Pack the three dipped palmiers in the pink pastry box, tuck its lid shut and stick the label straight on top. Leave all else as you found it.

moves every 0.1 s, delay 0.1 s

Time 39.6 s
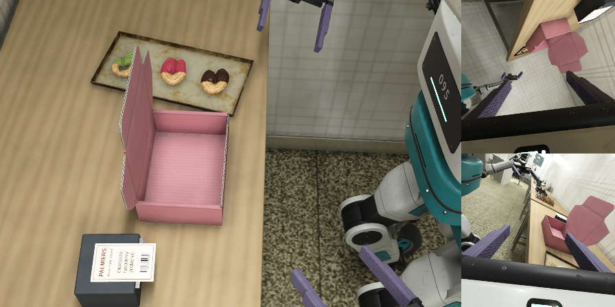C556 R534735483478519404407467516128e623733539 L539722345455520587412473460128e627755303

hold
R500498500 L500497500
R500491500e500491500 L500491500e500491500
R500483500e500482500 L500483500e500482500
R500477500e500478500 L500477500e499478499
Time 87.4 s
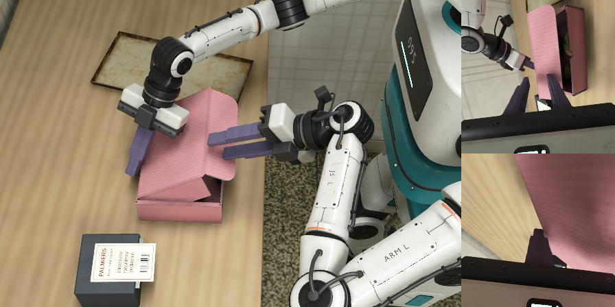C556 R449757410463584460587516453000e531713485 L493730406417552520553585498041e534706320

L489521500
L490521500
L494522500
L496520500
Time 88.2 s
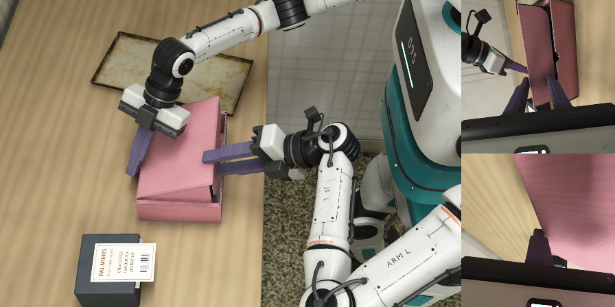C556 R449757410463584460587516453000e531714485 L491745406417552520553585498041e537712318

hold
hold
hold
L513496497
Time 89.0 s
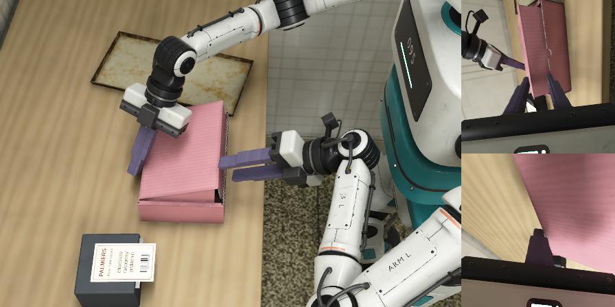C556 R452754412462583459587517453000e532713490 L499743398413547516548588499037e542712312

R532479530493496504500 L489489445498492513497
R537483533492495504500 L486492447497492512500
R538483534492495505500 L481494448498493511500e525483469
R538484534492495505500e542500552 L471502455499495508500e519481475
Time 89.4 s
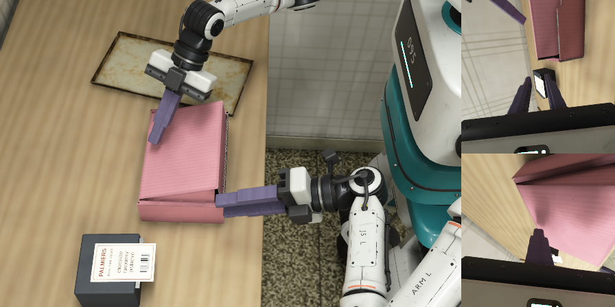C556 R465744425459576449588518456000e546718512 L493739374405530504530595500031e553706296

R536487532492495505500 L463509464499497505500e512483483
R529500523494496503500 L463513474
R522515512496497501500 L468513481
R514523505 L481508489
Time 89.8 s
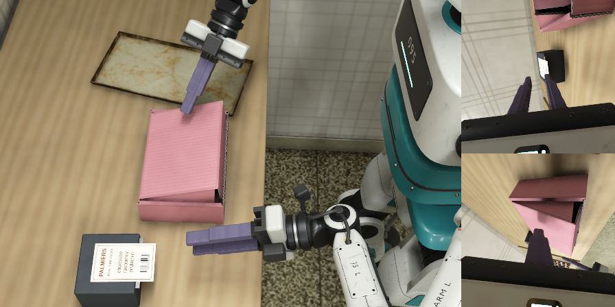C556 R480741437458568440589520459000e562717527 L478742360403524500524597500031e557700290

R509525502 L494502497
R506526501 L500500501
R504523501
R502515501
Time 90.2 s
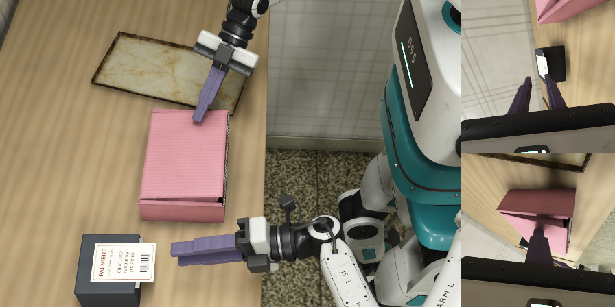C556 R483751437458567439590519460000e567720528 L475744358403524500524597500031e557700290

hold
hold
hold
hold
hold
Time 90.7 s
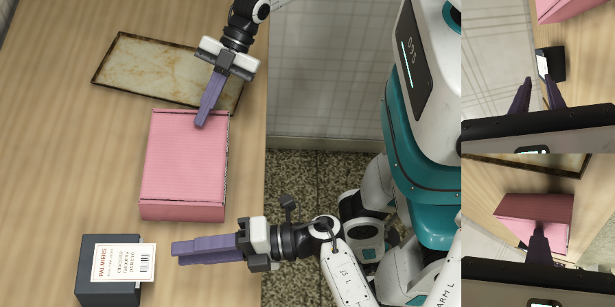C556 R483753437458566438590519460000e568720528 L475744358403524500524597500031e557700290

L491509501
L483518501500499500496
L479519500
L478515500500500500491
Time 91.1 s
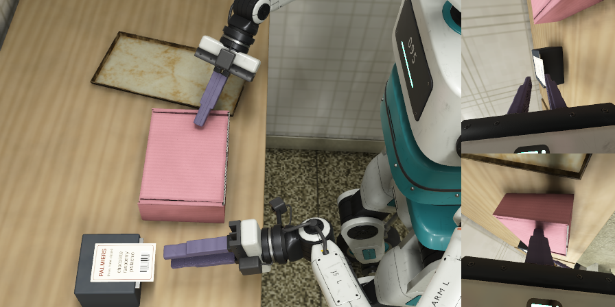C556 R483753437458566438590519460000e568720528 L469750359403524499524597500031e554703293

L478510500
L480507500e491500507
L488503500e493497504
hold
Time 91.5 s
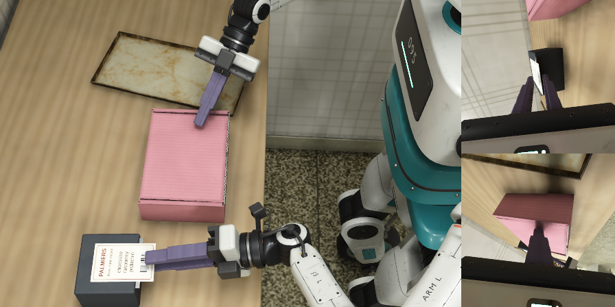C556 R483753437458566438590519460000e568720528 L461753359403524500524597500022e551703296

hold
L500500500500500500478
hold
hold
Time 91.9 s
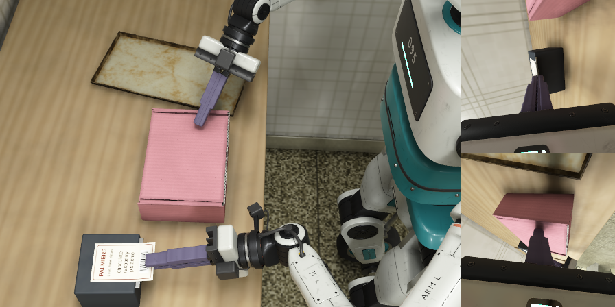C556 R483753437458566438590519460000e568720528 L461752358403523500523597500000e551703296

hold
hold
hold
L503493500
L507482501
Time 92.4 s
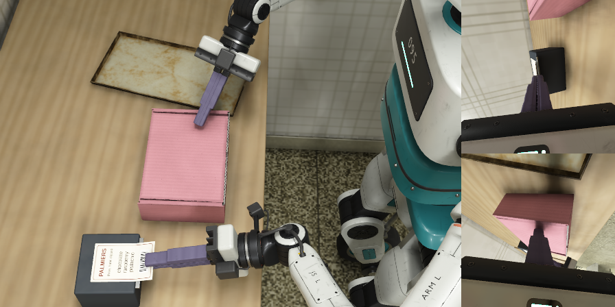C556 R483753437458566438590519460000e568720528 L461751358403523500523597500000e551703296

L513470504
L514465510
L514475524500501500500
L515489538e480508521
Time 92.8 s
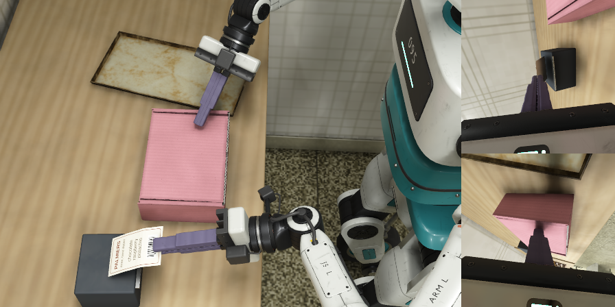C556 R483753437458566438590520460000e568720528 L468738364403524500524597500000e551700294

L514497546500501500500e474515531
L513499548e475518536
L514501547500501500500e478519538
L514500547e481519540
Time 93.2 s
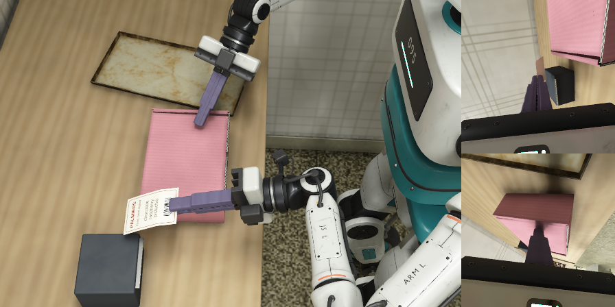C556 R483753437458566438590519460000e568720528 L474737384403524502524597500000e541707309

L513500547500501500500e483518542
L513500547500501500500e486515543
L514501547500502500500e489514544
L513500546e492512544
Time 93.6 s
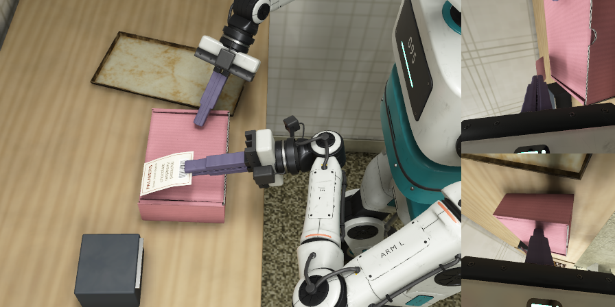C556 R483753437458566438590520460000e568720528 L480737405403524504524597499000e534714329

L512500540500501500500e495510540
L510499533500501500500
L505500519
L501500506
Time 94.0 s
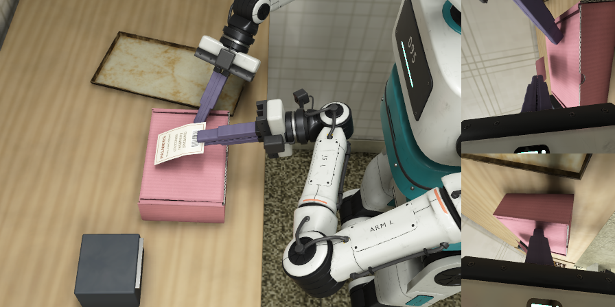C556 R483753438458566438590519460000e568720528 L485737419403524504524597499000e533717343

hold
hold
L500508500500501498500
L500515500500501496500
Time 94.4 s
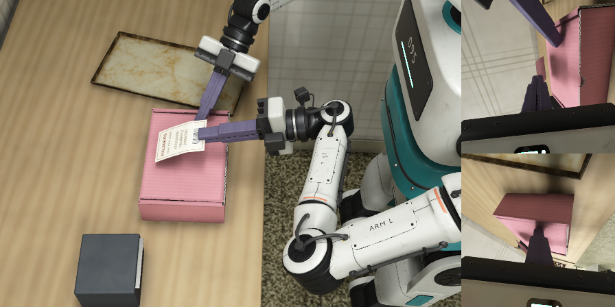C556 R483753437458566438590519460000e568720528 L485738419403525505525597499000e533718342

L501517500500500494500
L502516500500500493500
L503515501500500492500
L504514500499500491500
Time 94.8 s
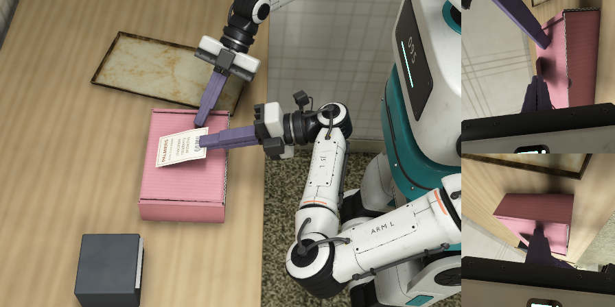C556 R483753437458566438590519460000e568720528 L486745419406534505534594498000e535720342

L504512500499500491500
L502510500500500491500
L501507500500500491500
L500505500500500493512
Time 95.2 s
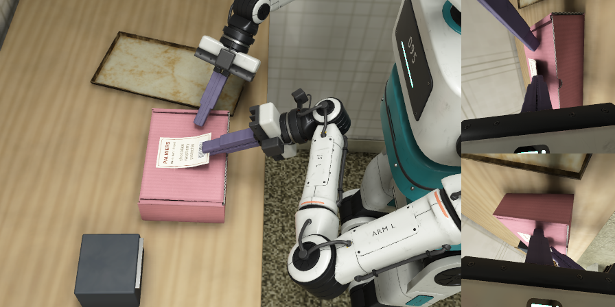C556 R483753437458566438590519460000e568720528 L487750419412547505547588498000e535720341

L500502500500500496500
hold
hold
hold
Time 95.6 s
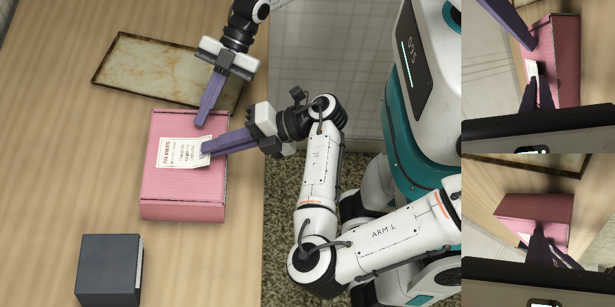C556 R483753437458566438590519460000e568720528 L487750419414550505550587498012e535720341

hold
L501501500
L507500500e498499501
L513498499
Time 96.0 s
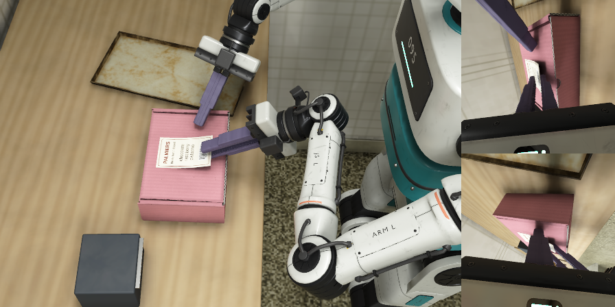C556 R483753437458566438590519460000e568720528 L488750419414550505550587498012e535720341

L518495499
L520495499
L513497500
hold
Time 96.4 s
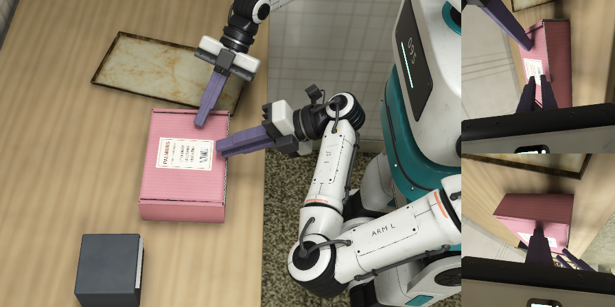C556 R483753437458566438590519460000e567720528 L496748418414550505550587498012e535721342

L499500500
hold
L498499500499500500494
L489493501499500498500
L477487502500500497488
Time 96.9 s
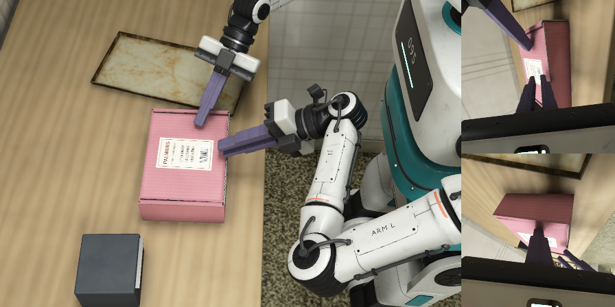C556 R483753437458566438590519460000e567720528 L495748418414550504550586497012e535720343

L467492502500502496500
L461500501500505495500
L458506501500507495500
L460509501500508495500e495485485
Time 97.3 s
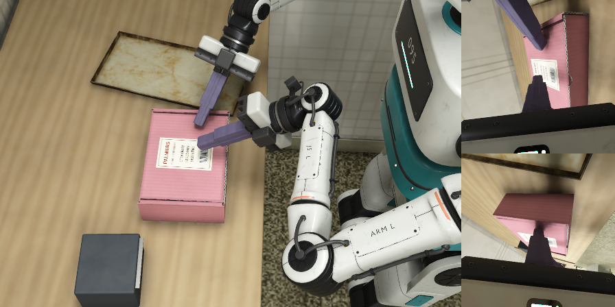C556 R483753437458566438590519460000e567720528 L480745419417556508556583494000e532715338

L468512502500507496500
L478514501500504498500
L490516501500502499500
L497514500
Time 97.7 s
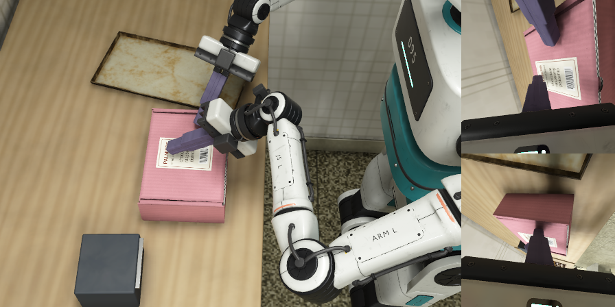C556 R483753437458566438590519460000e568720528 L468750420421560514559580490000e531713336

L501503500500501500500
L505494499
L517494499
L527498499
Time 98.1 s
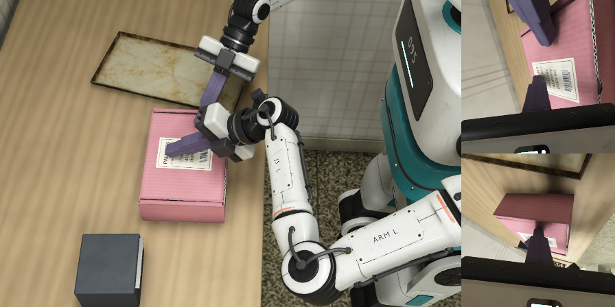C556 R483753437458566438590519460000e568720528 L470750420421560515559580489000e532713335

L522507499
L510512500
L503503500
L505493500
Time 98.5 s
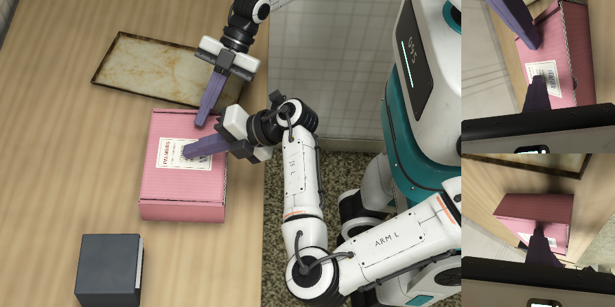C556 R484753437458566438590519460000e568720528 L477752419421559515558580489000e533715334

L517493500
L527499500e502504501
L521508500
R500502501501500499510 L509510499
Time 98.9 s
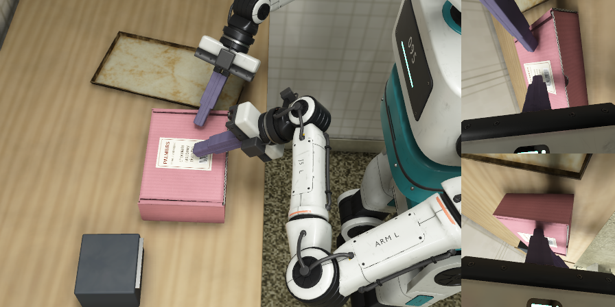C556 R483753437458566438590519460000e568720528 L486751419421560515559580489000e534717334

R500491503501500499507 L503494498
R501478507500500500528 L501474493500499499517
R503472519 L499469476500497500500
R506476531500500500540 L497475459500496500533
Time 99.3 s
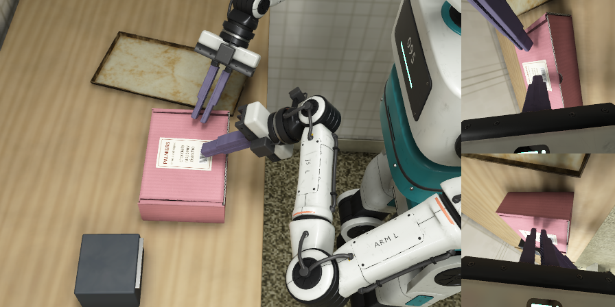C556 R484747440458567438590519460010e568716531 L487745416421560514559580490000e534714331

R507481537500500500539 L496480451500496499500
R507483538500500500535 L496484449500495499536e510482459
R506486534 L495485449499495500500e513482460
R505489527 L495485450499495500512e518484460
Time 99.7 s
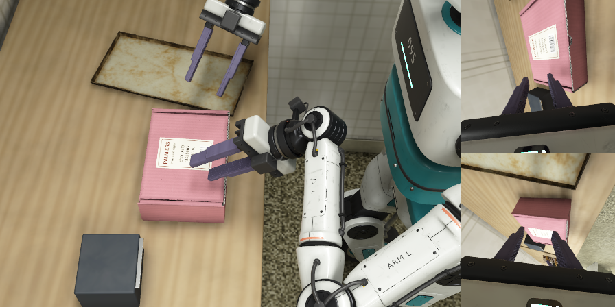C556 R487738456458567439589520460071e577705541 L485737395421561509560579494049e538707313

R503494515 L496487455500495499500e519485466
L497489463500496499500
L498494479
L499498493
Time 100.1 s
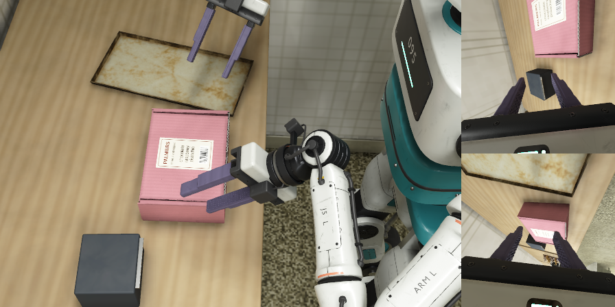C556 R488736462458567439590519460071e579702543 L484732377421562504562579497061e546702300

hold
hold
L500500500500499500500
hold
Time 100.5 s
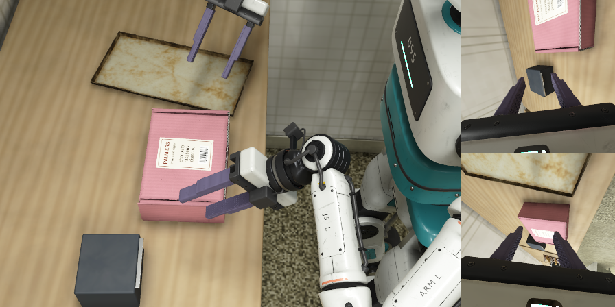C556 R488736462458567439590519460071e579702543 L484731376421562504562579497061e545702300

hold
hold
hold
hold
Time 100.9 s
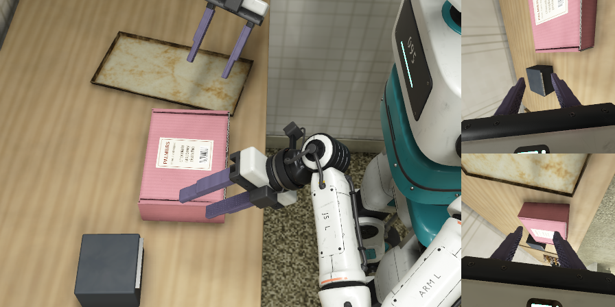C556 R488736462458567439590519460071e579702543 L484731376421562503562579498061e545702301

hold
hold
hold
hold
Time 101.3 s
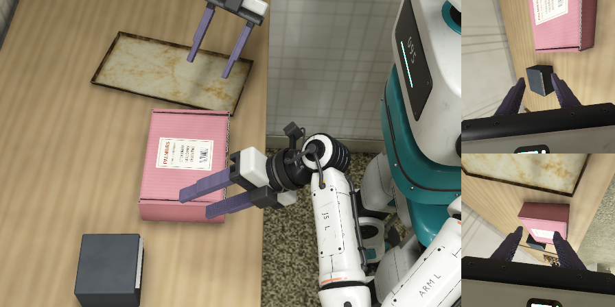C556 R488736462458567439590519460071e579702543 L484731376421562503562579498061e545702301

done
